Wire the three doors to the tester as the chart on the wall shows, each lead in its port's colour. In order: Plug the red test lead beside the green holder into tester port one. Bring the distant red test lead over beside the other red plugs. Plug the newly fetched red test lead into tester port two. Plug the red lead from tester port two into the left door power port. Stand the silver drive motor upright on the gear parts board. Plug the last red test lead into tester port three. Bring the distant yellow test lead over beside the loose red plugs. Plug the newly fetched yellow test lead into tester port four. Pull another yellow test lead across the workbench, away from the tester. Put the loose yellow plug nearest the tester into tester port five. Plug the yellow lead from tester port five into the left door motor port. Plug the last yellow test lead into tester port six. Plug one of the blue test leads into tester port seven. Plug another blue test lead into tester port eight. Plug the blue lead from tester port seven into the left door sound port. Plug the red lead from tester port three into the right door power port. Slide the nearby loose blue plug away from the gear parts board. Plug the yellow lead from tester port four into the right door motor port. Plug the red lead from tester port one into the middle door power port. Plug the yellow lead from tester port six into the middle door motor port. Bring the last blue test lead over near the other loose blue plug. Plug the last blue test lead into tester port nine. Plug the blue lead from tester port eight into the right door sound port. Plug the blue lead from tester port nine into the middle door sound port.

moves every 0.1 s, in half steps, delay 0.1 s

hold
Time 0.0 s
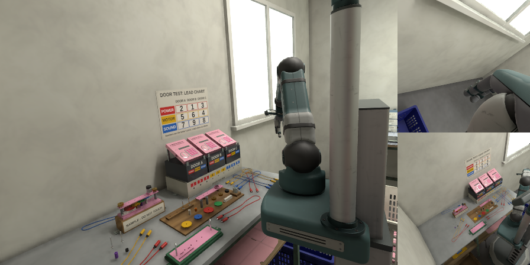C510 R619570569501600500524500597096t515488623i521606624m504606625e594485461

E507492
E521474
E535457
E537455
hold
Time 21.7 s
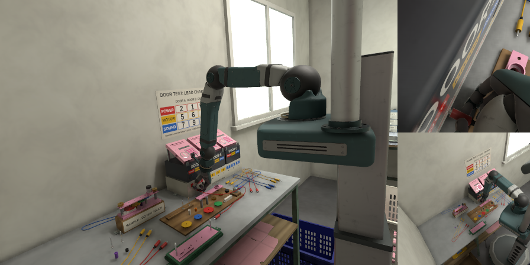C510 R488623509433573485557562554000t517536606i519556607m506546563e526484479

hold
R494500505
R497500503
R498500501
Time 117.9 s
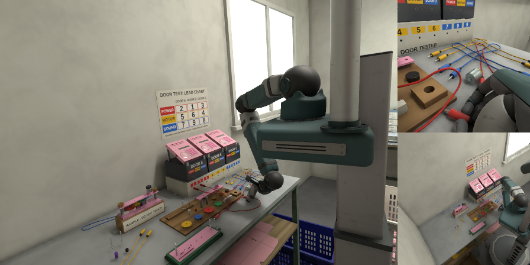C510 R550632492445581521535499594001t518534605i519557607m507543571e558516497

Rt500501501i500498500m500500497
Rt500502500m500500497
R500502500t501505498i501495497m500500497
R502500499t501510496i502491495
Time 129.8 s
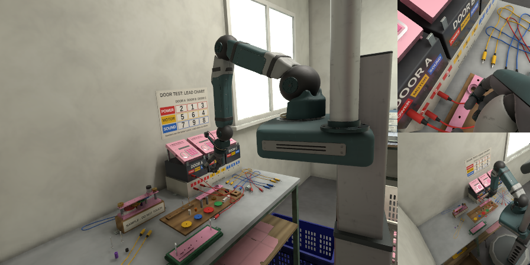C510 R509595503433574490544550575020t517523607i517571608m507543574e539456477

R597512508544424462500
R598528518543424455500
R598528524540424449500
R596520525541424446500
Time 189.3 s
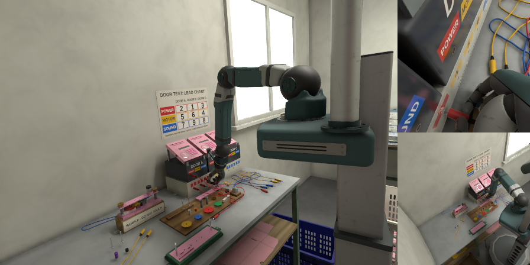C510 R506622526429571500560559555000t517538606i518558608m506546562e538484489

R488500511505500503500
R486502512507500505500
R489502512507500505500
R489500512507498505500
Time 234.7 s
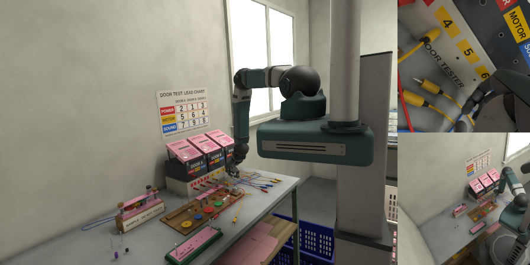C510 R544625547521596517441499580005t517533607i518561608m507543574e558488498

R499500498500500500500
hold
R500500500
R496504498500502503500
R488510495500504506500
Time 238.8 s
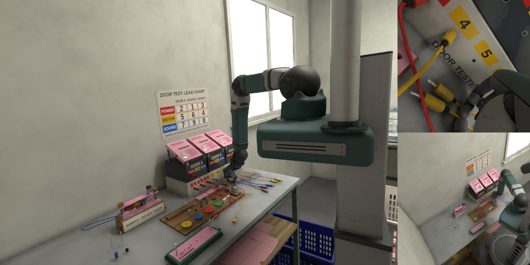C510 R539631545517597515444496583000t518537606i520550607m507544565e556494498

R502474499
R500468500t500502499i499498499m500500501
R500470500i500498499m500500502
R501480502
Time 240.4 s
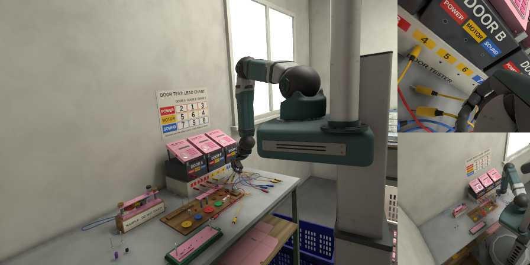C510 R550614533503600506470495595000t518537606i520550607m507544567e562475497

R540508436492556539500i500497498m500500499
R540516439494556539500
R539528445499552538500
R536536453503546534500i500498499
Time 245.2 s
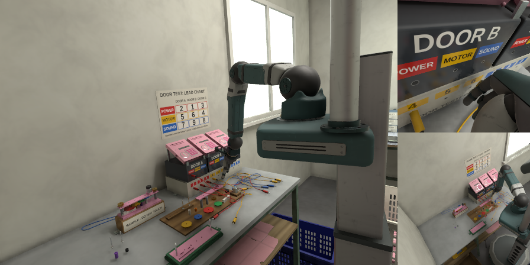C510 R528618541463592487520521596047t515504623i515589624m506544574e554480495

hold
R501504502492500497500
R500512503482502495500
R501522504482502495500
R503528503485502495500
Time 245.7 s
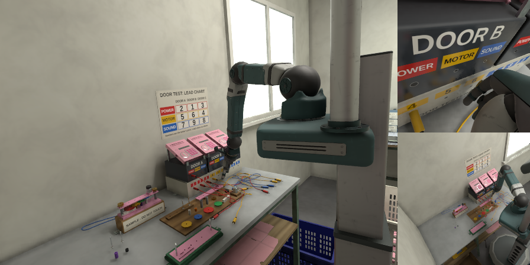C510 R528620541466592480521528594047t515504623i515589624m506544574e554482496

R510524496492504497500
R521516490497504500500
R529508485500504500500
R535502485500506500500
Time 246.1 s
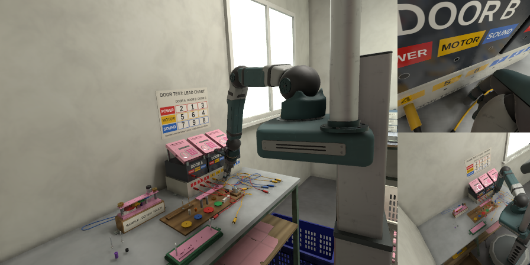C510 R532624540467591476524533592047t515504623i515589624m506544574e555485497

R538500483500506500500
R537500481500506500500
R537500481500508500500
R535500480
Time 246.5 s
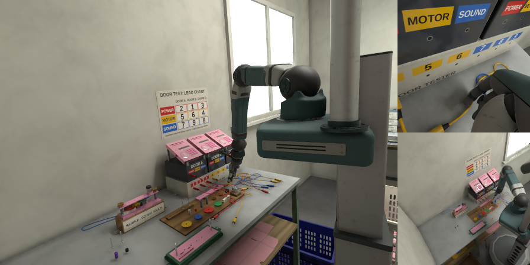C510 R538624536465591478528532590047t515504623i515589624m506544574e559483498

R526500478500504500500
R514500477
R505500485
hold
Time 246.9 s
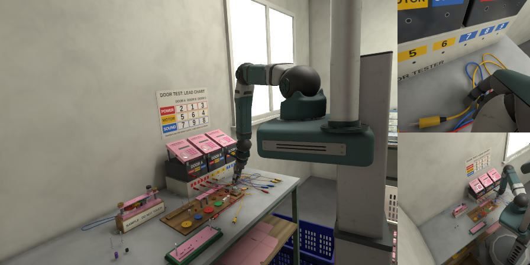C510 R543624532465591479530532590047t515504623i515589624m506544574e561482498

R502500499
hold
hold
hold
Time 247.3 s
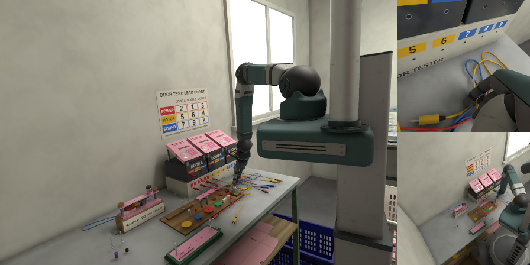C510 R543624532465591479530532590047t515504623i515589624m506544574e561481498

R500486500
R497472500
R486460493493496498500
R473460487488492495500
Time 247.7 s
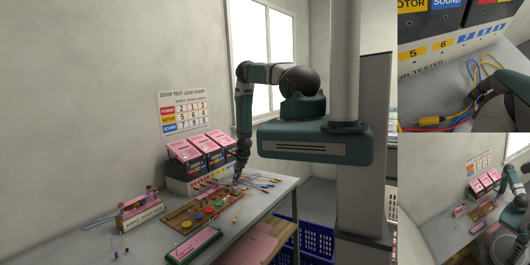C510 R542619531465591477529534589047t515504623i515589624m506544574e560477497

R453470477481486493500
R440486468477482491500
R440500465479482491500
R449512465488484495500
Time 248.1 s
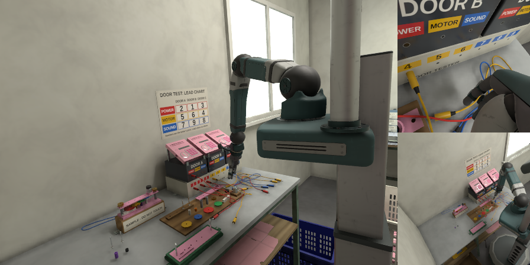C510 R533615526473589463522544587047t515504623i515589624m506544574e553473493

R464520471495488497500
R477526477
R490528485500498500500
R496528493
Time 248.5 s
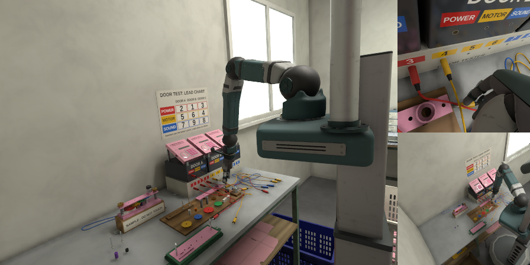C510 R527620520477587457517547587047t515504623i515589624m506544574e548477492

R497520505i500502500
R489518515i500505500
R483514523i500509501
R483512526i501513501
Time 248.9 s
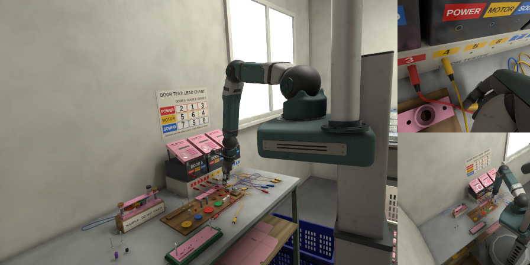C510 R526621523477588458517546587043t515504623i515580623m506544574e548480493

R487506525i500506500
R495500518i500502500
hold
R497500505
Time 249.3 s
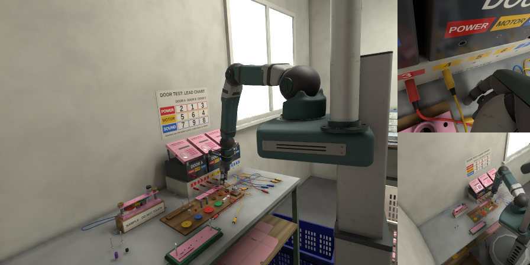C510 R524623527477587457517547587047t515504624i515589624m506544574e548482494

Ri500502499
hold
R500498500t500502498i500497495
R500486500t501508492i501488484
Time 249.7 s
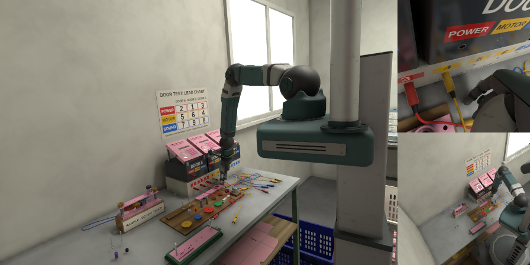C510 R524623527477587457517547587048t515504623i515590624m506544574e548482494

R503474500503498500500t500511484i501488485
R517474507513482499500t500510486i501490490
R532484515526466499500t500509491i501491497
R540494521531456496500t501509496i502488499
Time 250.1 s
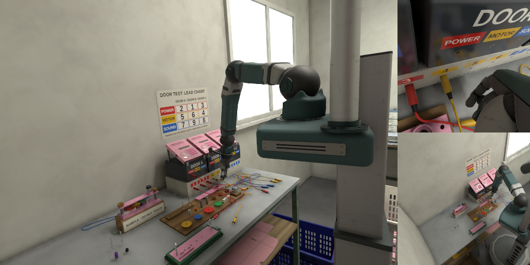C510 R526618529481590461509541591028t516516608i516575608m506544574e551477493

R540500521533458492500t502512499i502488500
R533502516529466493500i500495500
R527506513525472492500i500496500
R536514517531464487500t500505500
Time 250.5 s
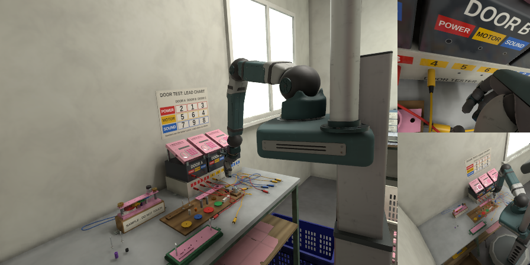C510 R535619533495598480482519597010t518529607i518563608m506544574e555477495

R544522520540458481500t499495499i501497499m500500499
R539528517535464483500t499499500i500499500m500499500
R526528512524476487500t500499499i500499499m500500501
R514520507512488492500t500504499i500497499m500500499
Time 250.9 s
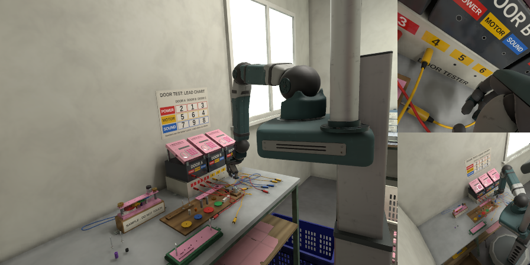C510 R542623538508600502461502592009t517528607i518561608m506543574e558484498

Rt500502500i500500501m500501500
Rt500501500i500499500m500500499
Rt501501501i500502501m500500501
R500500500501500502500i500501500
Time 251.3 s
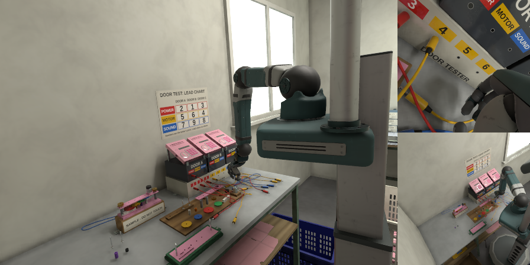C510 R543625538510599505458499591006t518531607i518561608m506543574e558485498

R497502500507502505500t500501500
R496506501514504509500
R492510499524508516500
R492512499533510522500
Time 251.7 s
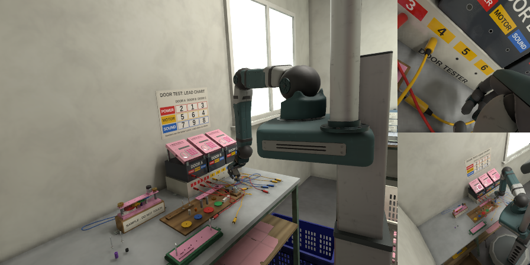C510 R542626539504599515461488591006t518532606i518561608m506543574e558489498

R493516498528508520500
R494518500522506516500
R494518502
R494516505501500502500
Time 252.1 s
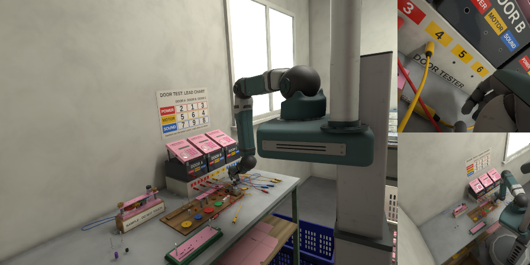C510 R540630540494595530467470590006t517532606i518561608m506543574e557499499

R492512512495498497500
R491508514488498495500
R492508515478500493500
R495508512468500491500
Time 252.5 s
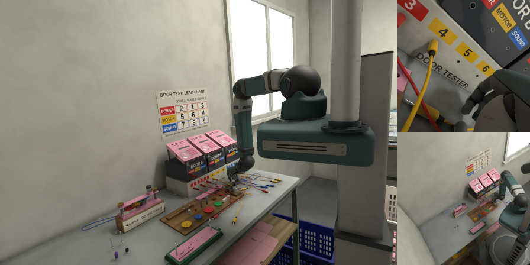C510 R539631541498598518466482592005t517532606i518561608m506543574e556497499

R497506508471500491500
R498504504478500493500t502500501
R500504503
R500502503496500498500
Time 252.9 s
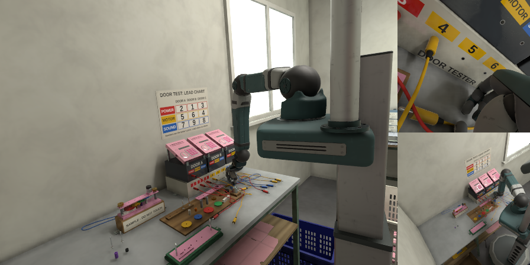C510 R539631542502600505465496594005t517532606i518561608m506543574e556493498

hold
hold
hold
R502506499
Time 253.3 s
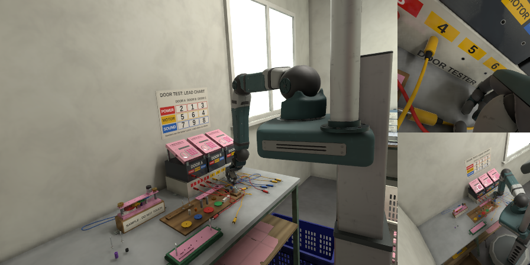C510 R539631542502600504465497594005t518532606i518561608m506543574e556493498

R502510499
R503512500
R503512500
R503512500
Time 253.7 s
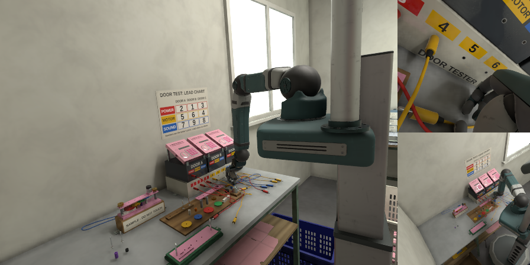C510 R539632542502600504465496594005t518533605i518561608m506543574e556494498

Rt501499503
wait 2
Rt500499502i500495500
Rt500499501
Ri501495500
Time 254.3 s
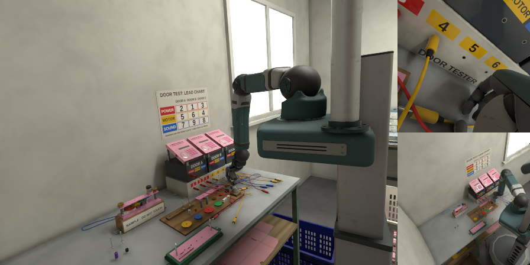C510 R539632542502600504465497594003t518533605i518558608m506543574e556494498

Ri501495500
hold
Ri500496501
Ri500496500
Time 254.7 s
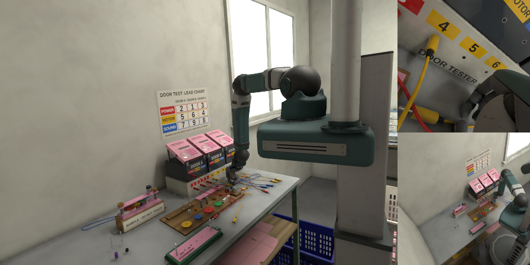C510 R539632542502600504465496594000t518533605i519554607m506543574e556494498

Ri500496500
Ri501496499
Rt500500501i500499500
Rt500503500i500498499m500500497
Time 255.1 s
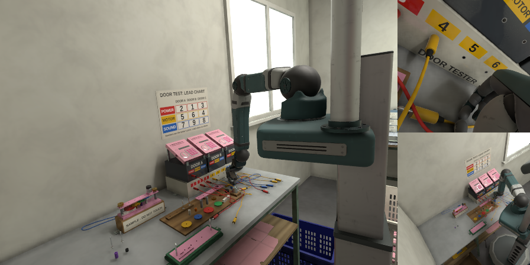C510 R539632542502600504465496594000t518533605i520549607m506543574e556494498

Rt500504501i500498499
Rt500503501m500500497
Rt500502501i500498499m500500497
Rt500502501m500500497
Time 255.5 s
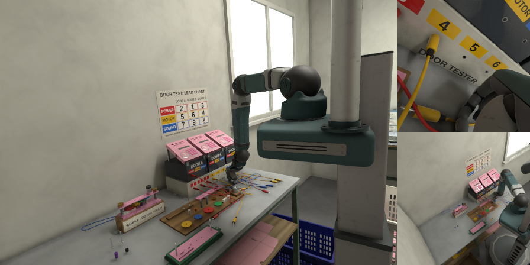C510 R539632542502600505465496594000t518536604i520548606m506543571e556494498

Rt500502501i500497499m500500497
Rm500500497
Rt500503501m500500497
R503508500i501497498m500500497
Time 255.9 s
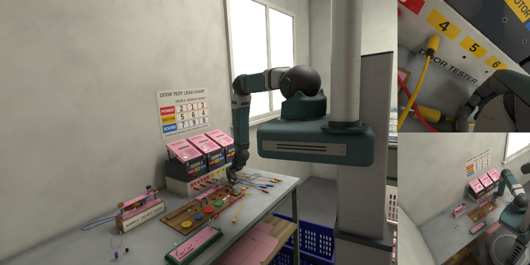C510 R539632542502600505465496594000t518536604i520548607m507544567e556494498

R501504502m500501498
R503498503
R502492506
R504488507500502500500
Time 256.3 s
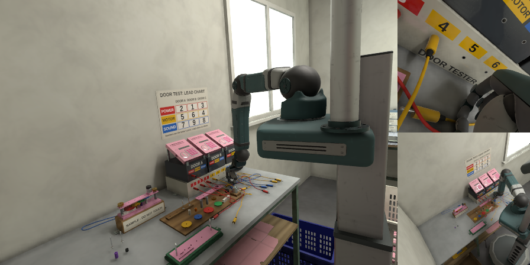C510 R539631542502600504465497594000t517537606i521548607m507545565e557493498

R504484510t501503499i500496498
R504488510
R502494506
hold
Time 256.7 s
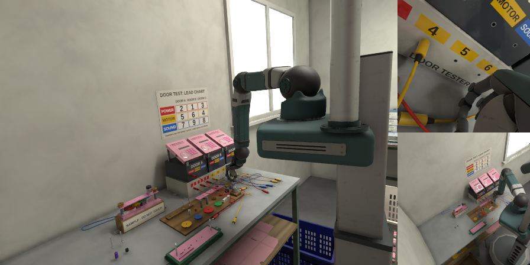C510 R540629544502600504466496594000t517537606i522548607m507545565e557491499

hold
Rt501502500i498501500
Rm500500501
R503500503500504503500i498501499m500500502
